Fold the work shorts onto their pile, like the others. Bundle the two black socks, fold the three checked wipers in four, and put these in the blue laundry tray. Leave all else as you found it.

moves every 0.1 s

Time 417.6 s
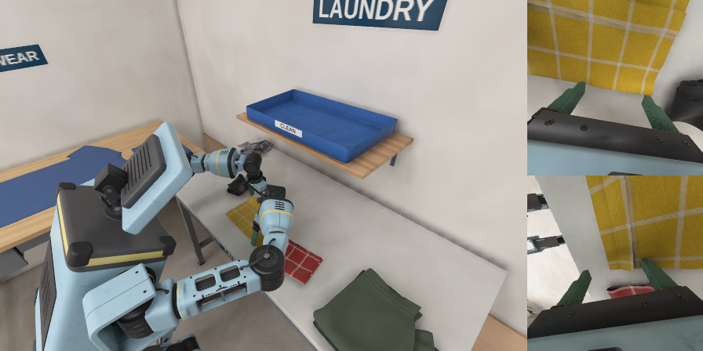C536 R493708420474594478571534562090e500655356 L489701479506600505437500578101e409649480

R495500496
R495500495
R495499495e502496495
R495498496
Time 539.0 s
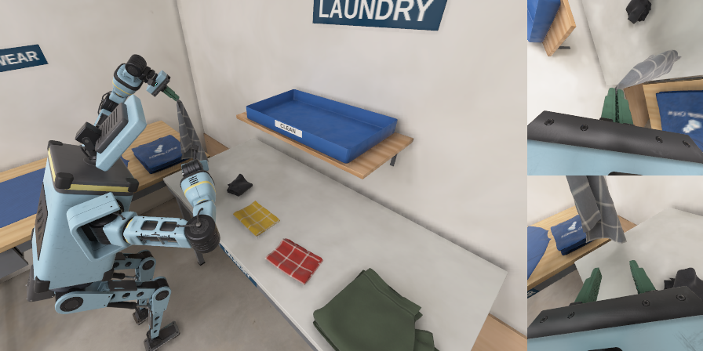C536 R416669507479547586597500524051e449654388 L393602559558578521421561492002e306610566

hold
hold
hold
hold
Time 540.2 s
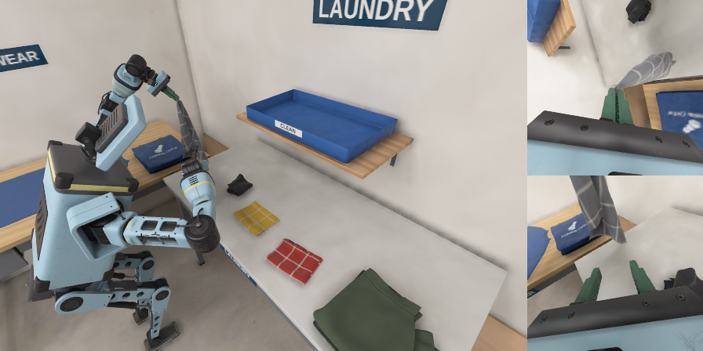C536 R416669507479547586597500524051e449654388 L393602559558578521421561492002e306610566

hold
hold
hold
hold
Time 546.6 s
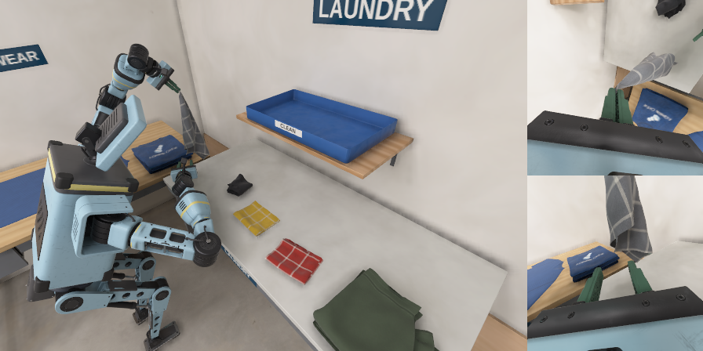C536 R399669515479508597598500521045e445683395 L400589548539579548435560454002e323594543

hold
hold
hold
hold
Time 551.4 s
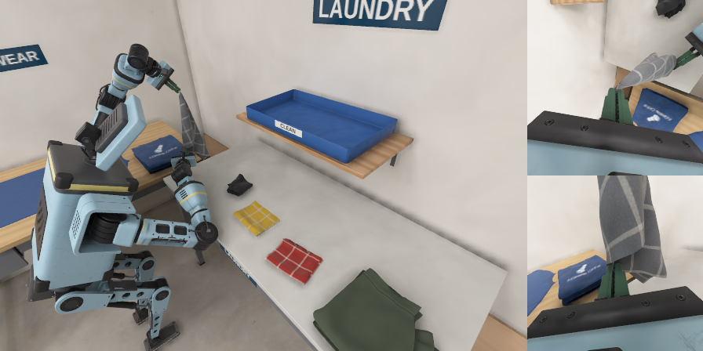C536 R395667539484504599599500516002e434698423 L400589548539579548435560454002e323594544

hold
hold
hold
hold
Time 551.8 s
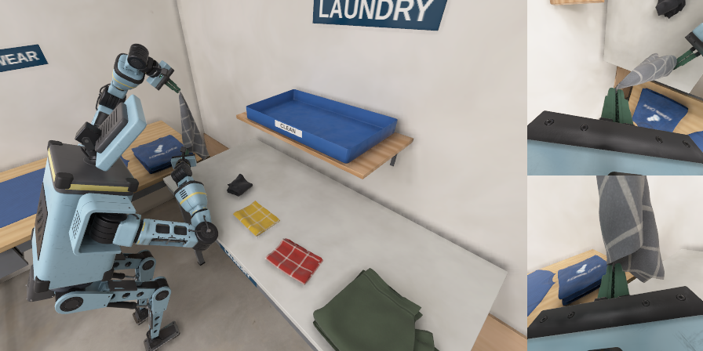C536 R395667539484504599599500516002e434698423 L400589548539579548435560454002e323594544

hold
hold
hold
hold
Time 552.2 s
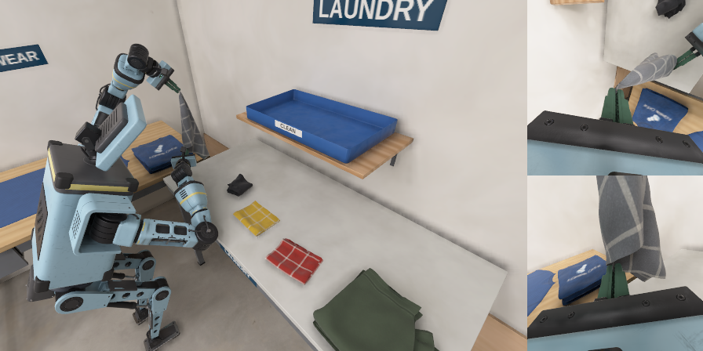C536 R395667539484504599599500516002e434698423 L400589548539579548435560454002e323594544

hold
hold
R505496493495499499500 L496501502496502498500
R509492486489499497500 L492503504493503497500
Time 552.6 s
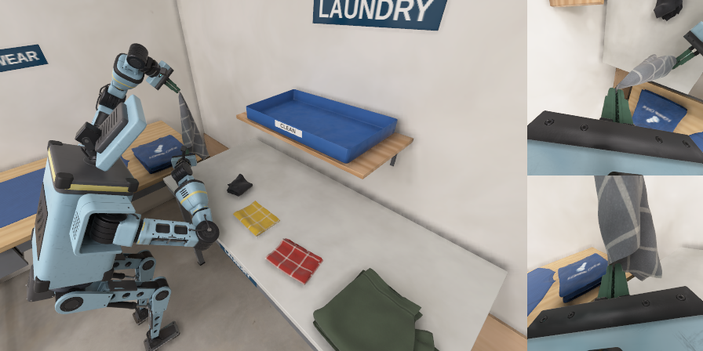C536 R396665536484509598599500516002e435695422 L399590549541580544435560453002e322595545

R510491484486499497500 L490505505492504496500
R511491484486499497500 L490506504492504496500
R512490483486499497500 L491507504491504497500
R511489483486499497500e515459491 L492508503491504497500e486509515
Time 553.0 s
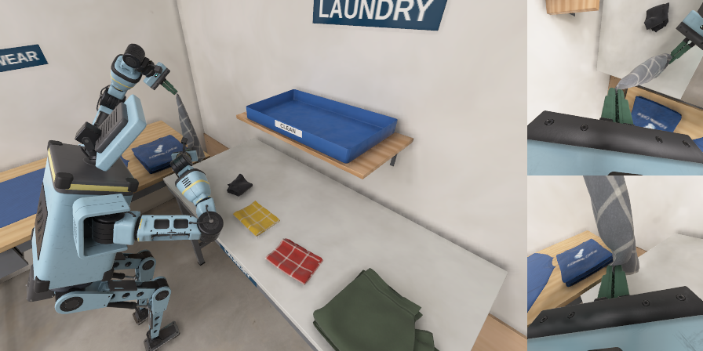C536 R400662530483528595598500517002e444679418 L396592551547582533435558450002e317599553

R511489483486498497500 L491508503492503497500
R511488483486498497500 L490509503492503497500
R512487482487498496500 L491511503493502498500
R513487482487497496500 L491512504494500499500
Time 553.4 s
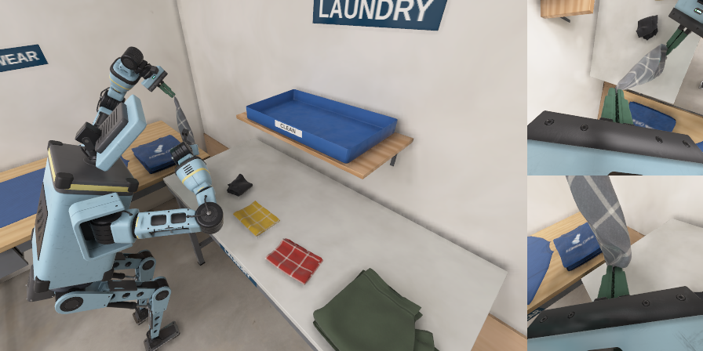C536 R405657522483547587598499520002e448664414 L392596552552583522436554446002e311603560

R513486481487496496500 L491514504494500500500
R513484480487496496500 L490516503494500500500
R513484481487496496500 L490518504495500499500
R512485481487496496500 L490518504495500499500
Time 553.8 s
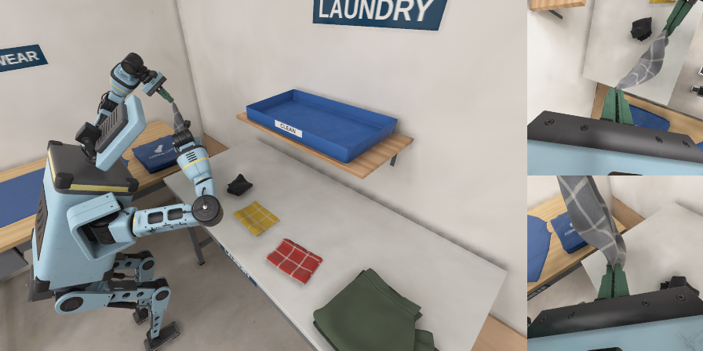C536 R412649513481566573596499527002e449653412 L387604554553584514436550441002e306609566

R511485482487496496500 L491519503494500500500
R511486483487496496500 L492518502494500500500
R510487485487496495500 L492518502495500500500
R509488487489496494500 L492517503495500500500
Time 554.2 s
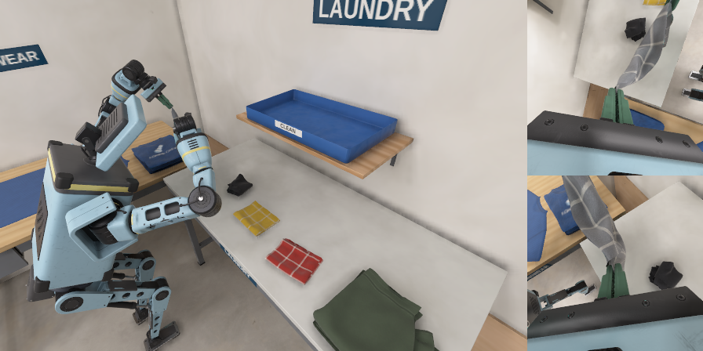C536 R416643505481580557594499533002e448643414 L384612555553585507436545437002e301616571

R508490489491495492500 L492516503495500500500e487510507
R509490489493495490500 L492516502495500501500
R508490490493495489500 L492516501495500501500
R508491491493494488500 L493516501495500500500
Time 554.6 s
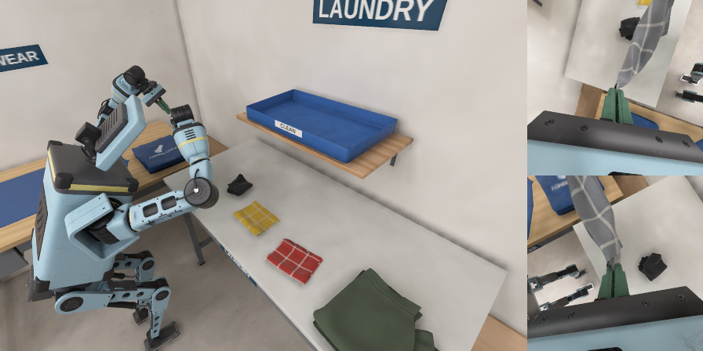C536 R420639500489588546591490541002e446636416 L380619556552585501436540434002e296621574

R508492491493494488500 L493516502495500500500
R507491492494494489500e494481502 L493516502495500500500
R506491493494494489500e493478500 L493516501495500501500
R506493493494495489500e492476499 L494516501495500501500
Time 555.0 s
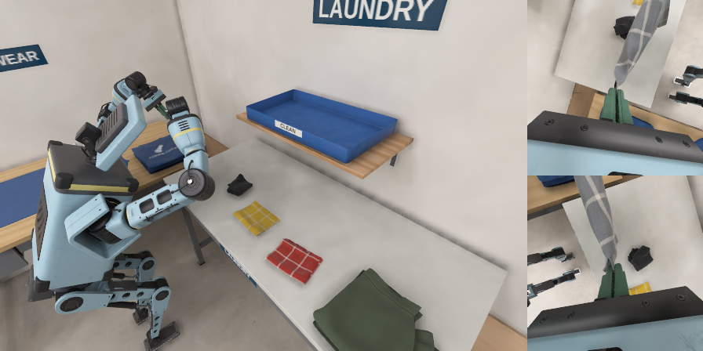C536 R423635497501593536584480551002e444627417 L377626557552585495436535431002e292627576

R505494494494495489500e492477496 L494515501495500500500
R504494495494495490500e491477497 L494514501495500500500
R502496497496497494500 L496509500
L499503500
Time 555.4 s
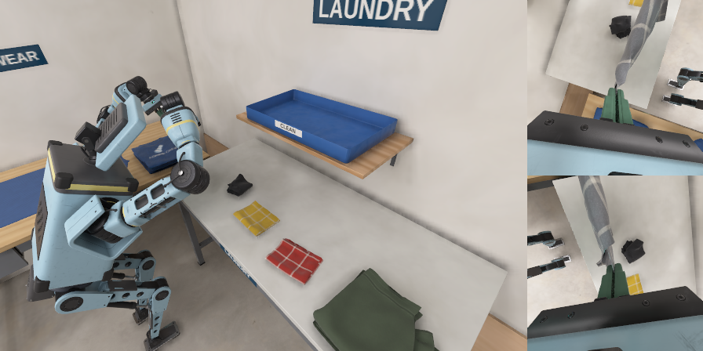C536 R424633495509595530578475557002e440619416 L375631557552585490436531430002e288631578

hold
R501500500
hold
hold
hold
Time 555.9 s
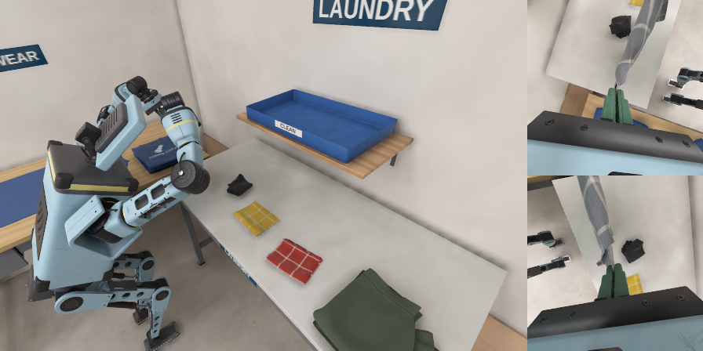C536 R424633495509595530578475557002e440619416 L375631557552585490436531430002e288631578

hold
hold
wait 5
R503489501501500498500 L503507496495499497500
R505478502502500497500 L507513492490498494500
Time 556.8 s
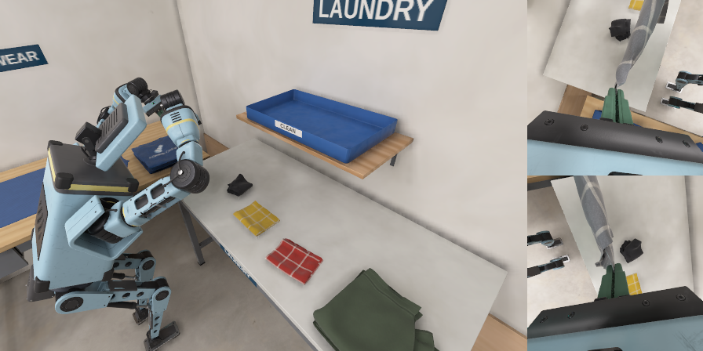C536 R425630495511595530578473557002e440618416 L377633556554583487438529428002e287632578

R505473503502500497500 L509516491488498492500
R506474503502500497500 L510515490488498492500
R506474503503501497500 L511514489488498492500
R505475503503501497500 L512514488488498492500
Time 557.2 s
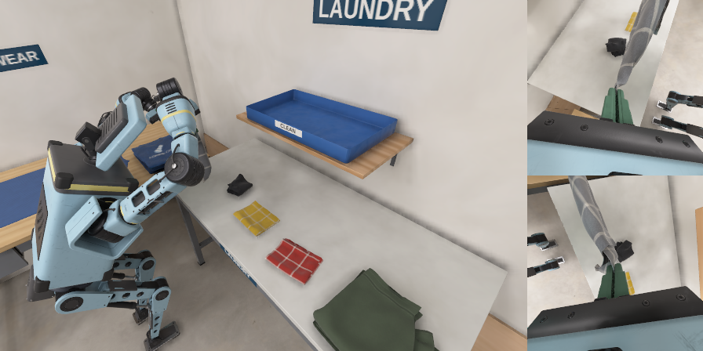C536 R427620497514593533577469555002e437612418 L381639552563574476442524422002e283640580

R505476503502500497500 L512514488488498492500e489513501
R505477504502500497500 L512513487488498492500e491513501
R505477505503501497500 L513513487488498492500e494515501
R505477505504501497500 L515513486489499491500
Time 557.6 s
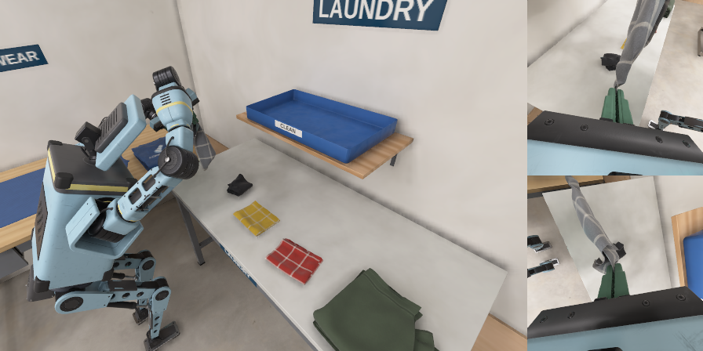C536 R430608498519591537576463553002e432607420 L387646545573559465447514416002e280646581

R505478506504501497500 L516513485489499491500
R504478506503501497500 L517512484489499490500
R503479507503501497500 L518511484490499490500
R503479507504501497500 L519511483490499490500
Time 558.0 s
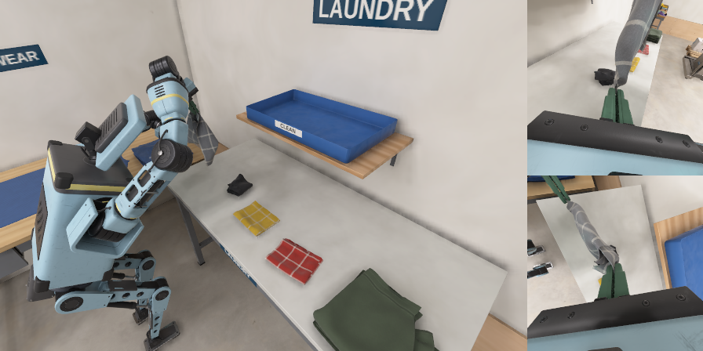C536 R432598501523588540575457551002e428602423 L395651538581541457450508414002e280654581

R503479508504501498500 L520511481490500491500
R503479508504501498500 L522511480490500491500e512514501
R502480509504500497500 L523512481489499490500
R502481508503500497500 L521512482490499491500
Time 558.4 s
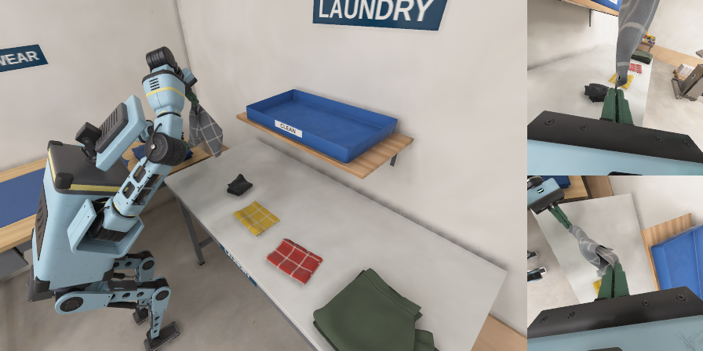C536 R433590505527586544573452548002e422598427 L404655529585521452451501413002e286660581

R502487504502501499500 L513509488
L504506496499500500500
hold
R500497498
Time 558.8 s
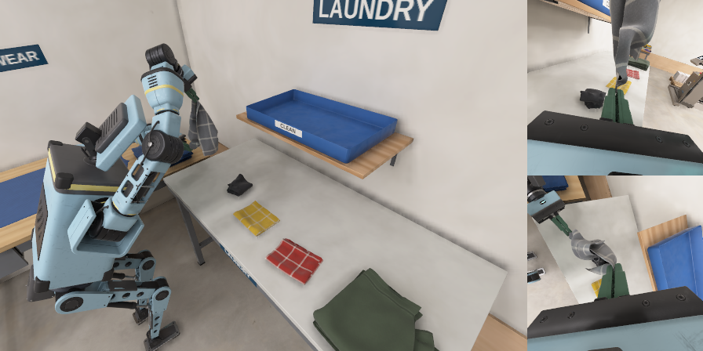C536 R433589506527585545574451547002e420597428 L406655527586516452451500413002e289663581

hold
R500497499501500500500
hold
hold
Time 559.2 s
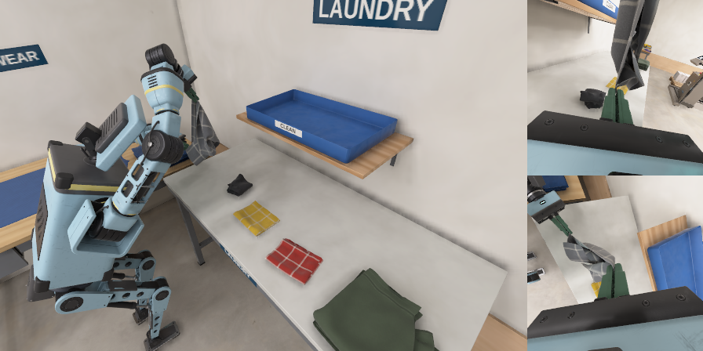C536 R433589506528585545573451547002e420597428 L406655527586516452451500413002e289663581

hold
hold
hold
hold
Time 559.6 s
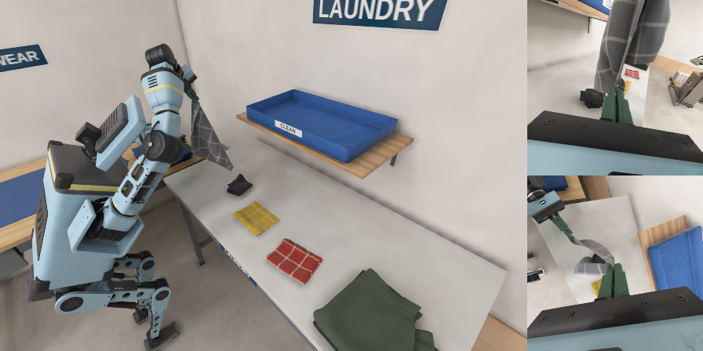C536 R433589506528585545573451547002e420597428 L406655527586516452451500413002e289663581

hold
hold
hold
hold
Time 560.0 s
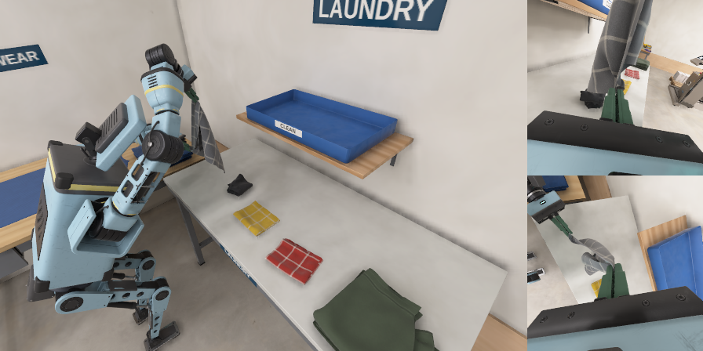C536 R433589506528585545573451547002e420597428 L406655527586516452451500413002e289663581

hold
hold
hold
hold
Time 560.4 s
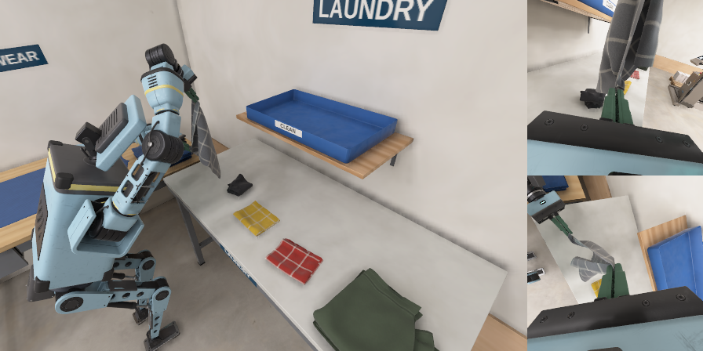C536 R433589506528585545573451547002e420597428 L406655527586516452451500413002e289663581

hold
hold
hold
hold
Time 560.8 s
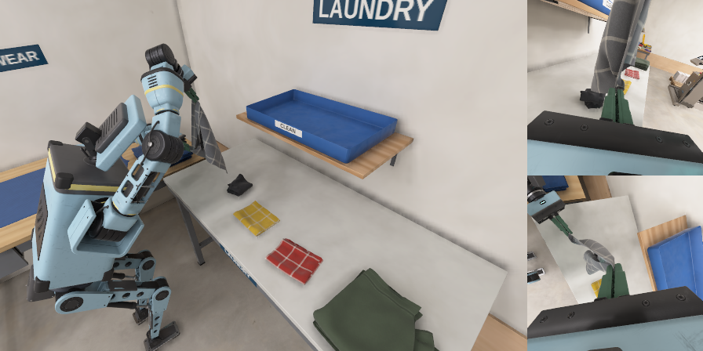C536 R433589506528585545573451547002e420597428 L406655527586516452451500413002e289663581

hold
hold
hold
hold
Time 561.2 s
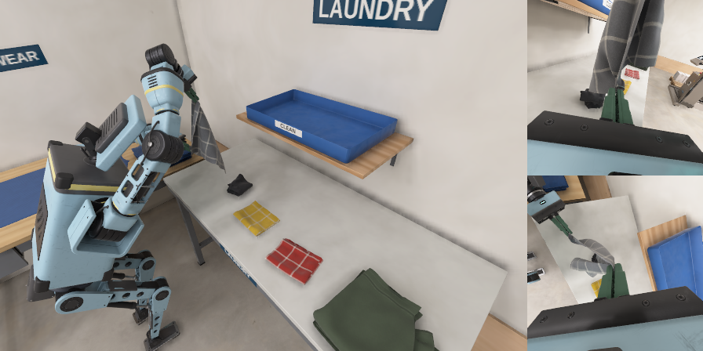C536 R433589506528585545573451547002e420597428 L406655527586516452451500413002e289663581

hold
hold
hold
hold
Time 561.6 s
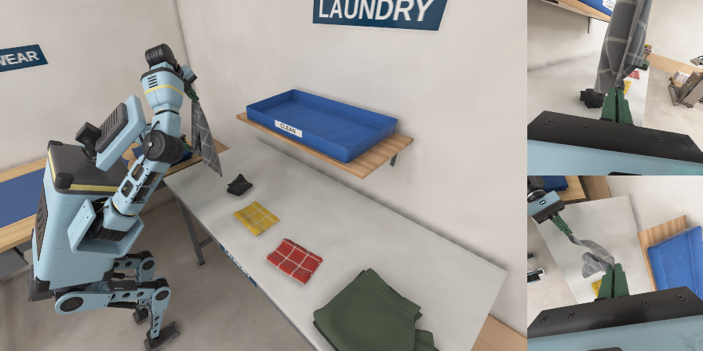C536 R433589506528585545573451547002e420597428 L406655527586516452451500413002e289663581

hold
hold
hold
hold
